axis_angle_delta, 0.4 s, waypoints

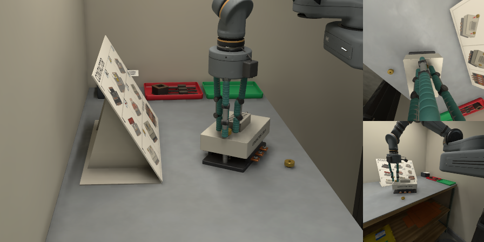R 500 268 952, 0 0 -100, 98 18 0, 32. Base. Camera 722 1446 1427, -9 -93 -36, -100 9 1

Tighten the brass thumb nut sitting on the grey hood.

position: 0.0 0.0 0.0; rotation: 0.00 0.00 1.00 55.5
